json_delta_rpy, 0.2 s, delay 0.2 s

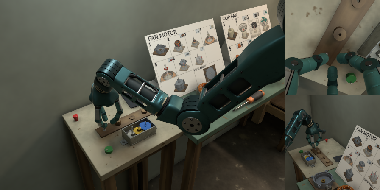R 525 195 55, -1 -1 -100, -99 14 1, 18, tips 0 -17 152, 15 9 152, -15 9 153. Base. Camera -24 519 606, 61 -55 -57, -68 -74 -1

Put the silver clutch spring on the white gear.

{"arm": {"position": {"x": 0.9, "y": 0.8, "z": -10.0}}}
